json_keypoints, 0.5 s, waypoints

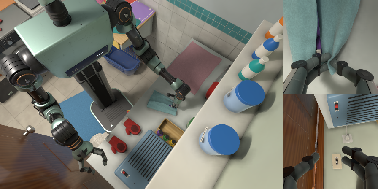R 511 -260 1211, 77 0 -64, 0 100 0, 45, tips 0 -32 145, 12 31 146, -12 30 146. L 485 352 893, 0 0 -100, -51 86 0, 0, tips 0 8 142, 12 -7 145, -12 -9 145. Base. Camera 617 -84 2033, -28 24 -93, 65 76 0
{"right": {"points": [419.4, -259.8, 1288.6, 511.2, -292.5, 1211.4, 511.2, -227.2, 1211.3], "thumb": [0.0, -32.0, 145.2], "index": [11.5, 30.6, 146.5], "middle": [-11.5, 30.1, 146.4]}, "left": {"points": [485.5, 352.3, 1013.0, 480.1, 360.6, 893.0, 490.2, 343.3, 893.0], "thumb": [0.0, 7.7, 142.1], "index": [11.5, -7.0, 144.7], "middle": [-11.5, -8.6, 144.5]}, "base": [0.0, 0.0, 0.000]}

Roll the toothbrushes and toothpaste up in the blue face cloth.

{"right": {"points": [419.3, -260.1, 1288.5, 511.1, -292.7, 1211.2, 511.1, -227.4, 1211.2], "thumb": [0.0, -32.1, 145.2], "index": [11.5, 31.0, 146.8], "middle": [-11.5, 31.1, 146.1]}, "left": {"points": [500.7, 318.9, 1023.3, 494.8, 327.2, 903.4, 506.0, 310.7, 903.3], "thumb": [0.0, -8.6, 133.3], "index": [11.5, 8.0, 137.7], "middle": [-11.5, 5.0, 138.0]}, "base": [-0.1, 0.3, 0.000]}
